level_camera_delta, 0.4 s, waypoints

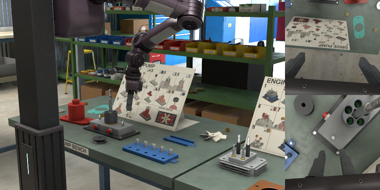R -62 447 1665, -14 99 -1, -7 0 100, 28. L -44 25 1960, 0 100 0, -74 0 68, 110. Base. Camera 574, 0 23 97, 100 1 0

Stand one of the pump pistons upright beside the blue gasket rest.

R525526406500555500500 L500500500500500500500 B501500500
